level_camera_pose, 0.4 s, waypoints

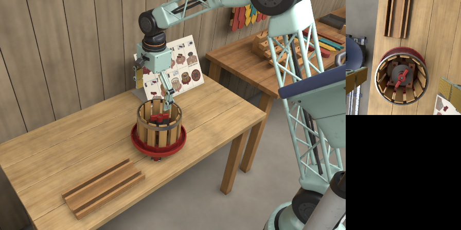R -37 801 1053, 0 100 0, -65 0 76, 176. Base. Camera 1096, 4 64 76, 100 -6 0
R491700513500600500435500576176 B500500500

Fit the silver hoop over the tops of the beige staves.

done
